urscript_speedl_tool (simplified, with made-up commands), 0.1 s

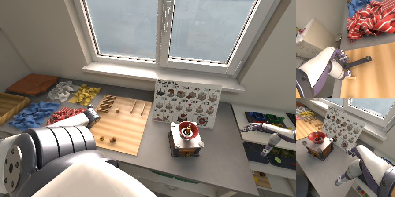R 469 531 278, -43 90 -8, -17 0 99, 96, tips 15 -12 123, 21 106 124, 4 106 125, -13 107 122, -28 104 102. L -397 724 406, 2 100 3, 97 -3 25, 32, tips 15 -23 124, 24 -70 126, 6 -70 125, -10 -40 66, -22 -39 59. Base. Camera 754, 0 69 72, 100 0 0

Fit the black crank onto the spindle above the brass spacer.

right: speedl(in_tool([0.000, 0.000, 0.000, 0.00, 0.00, 0.00]), a=5)
right: rq_move(0)
right: set_thumb([0.000, 0.000, 0.000])
right: set_index([0.000, 0.000, 0.000])
right: set_middle([0.000, 0.000, 0.000])
right: set_ring([0.000, 0.000, 0.000])
right: set_little([0.000, 0.000, 0.000])
left: speedl(in_tool([-0.009, 0.003, -0.006, 0.09, -0.06, -0.09]), a=5)
left: rq_move(170)
left: set_thumb([0.000, 0.000, 0.000])
left: set_index([0.000, 0.000, 0.000])
left: set_middle([0.000, 0.000, 0.000])
left: set_ring([0.000, 0.000, 0.000])
left: set_little([0.000, 0.000, 0.000])
set_base([0.000, 0.000, 0.00])
